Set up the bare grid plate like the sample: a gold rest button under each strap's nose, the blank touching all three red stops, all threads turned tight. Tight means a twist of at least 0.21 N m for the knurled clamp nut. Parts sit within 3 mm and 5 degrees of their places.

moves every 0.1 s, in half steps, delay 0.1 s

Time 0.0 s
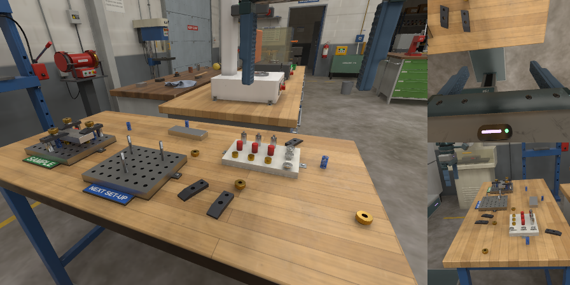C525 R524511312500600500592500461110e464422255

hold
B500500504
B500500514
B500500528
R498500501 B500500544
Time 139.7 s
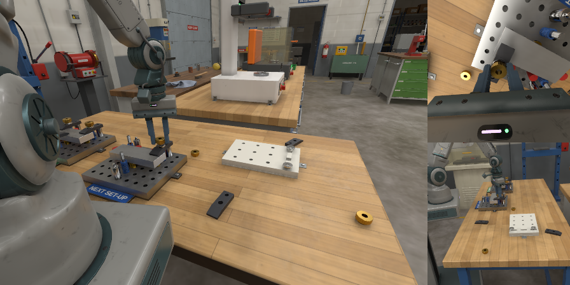C525 R460563385500600500400500506027e429435340

R500502500500572500500
hold
hold
R500502500500500500500
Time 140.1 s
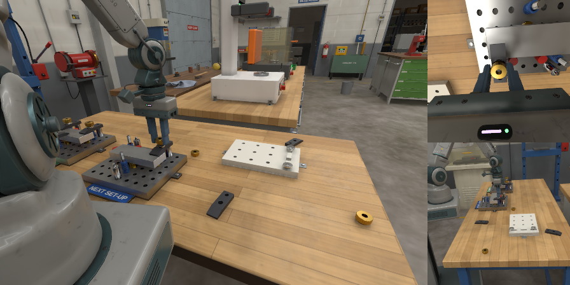C525 R460563385500600500407500537027e426436341

hold
R500502500500500500511
hold
hold
hold
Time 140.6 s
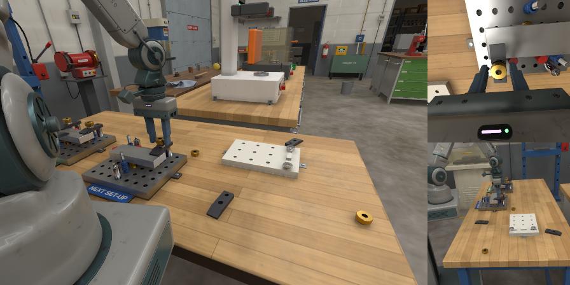C525 R460564385500600500407500537038e426437341

R500500500500476500500
R500498500500432500500
R502498499500398500500
R501498497500386500500
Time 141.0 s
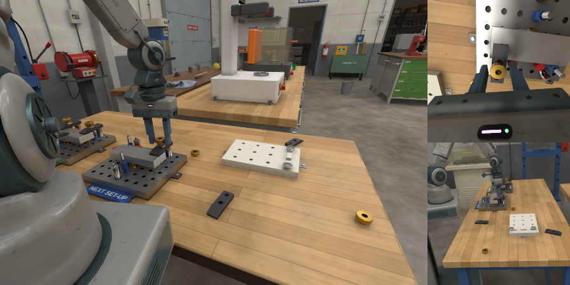C525 R460563385500600500400500499038e430435340

R501498497500384500500
R500498500500384500500
R500498500500384500500
R500500500500384500500
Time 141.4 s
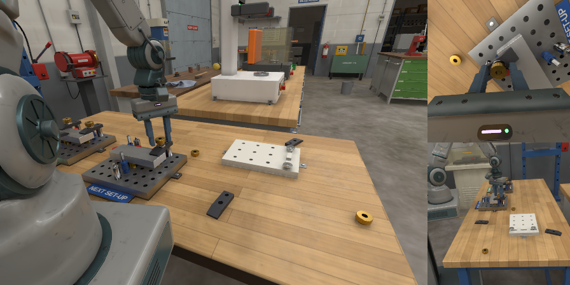C525 R460563385500600500431500427038e437433339

R500500500500384500500
R502500499500384500500
R503500501500384500500
R500498500500384500500
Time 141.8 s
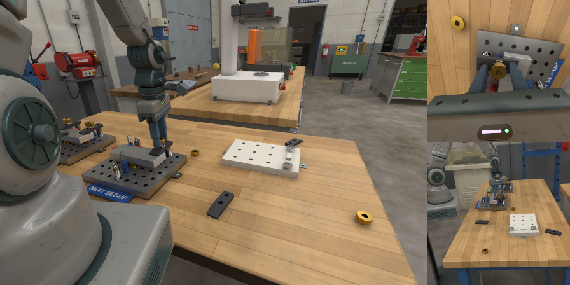C525 R460563385500600500505500400038e444432338

R500498500500384500500
R500500500500384500500e538498494
R501502502499386498500
R501500502499386498500
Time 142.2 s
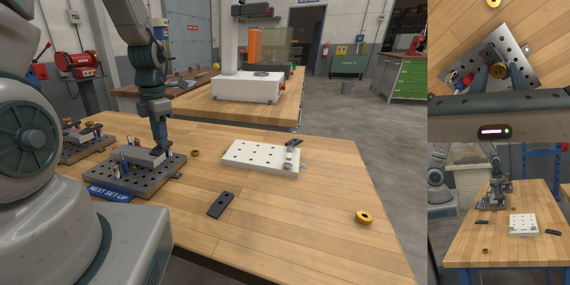C525 R460563385500600500575500434038e451431336

R498500501500384500500
R500500500498384501500
R500500500500384500500
R500500500499384498500
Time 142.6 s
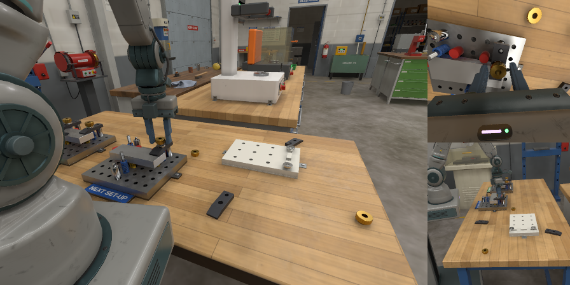C525 R460563386500600500600500508038e457432336

R499500498499384498500
R500500500500384500500
R500500500500384500500
R500500500500384500500
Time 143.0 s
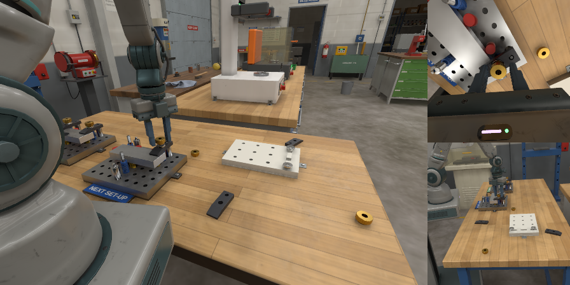C525 R460563385500600500563500577038e463432335

R498500501499386498500
R498500501499386498500
R500500500500384500500
R499500498498384501500
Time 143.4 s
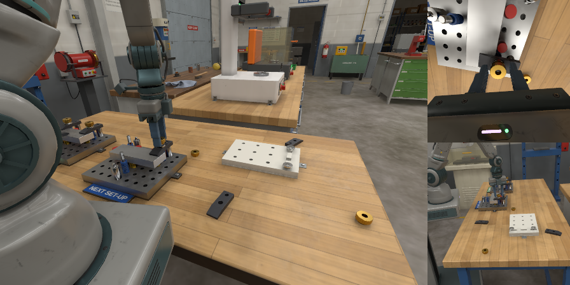C525 R459563385500600500489500599038e469433334

R502500499498384501500
R500500500500384500500
R500500500500384500500e547516495
R499500498500384500500
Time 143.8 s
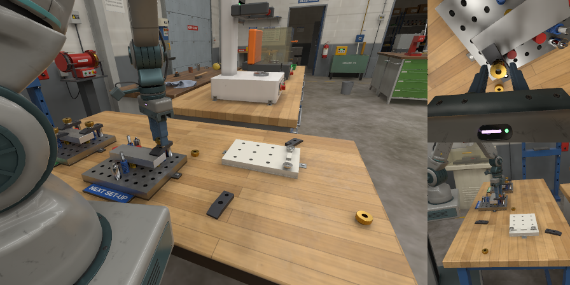C525 R459563385500600500420500561038e478436333

R500500500500384500500
R502502499500384500500
R502502499500408500500
R500500500500452500500
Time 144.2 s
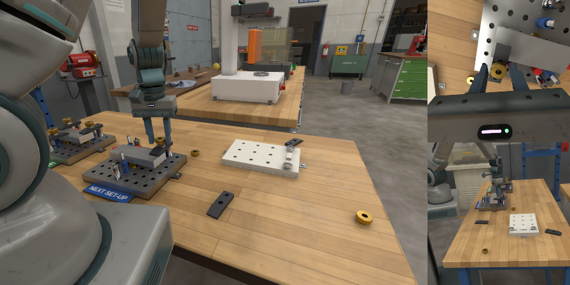C525 R460563385500600500401500489038e487440332

hold
hold
R502500499500502500462
hold
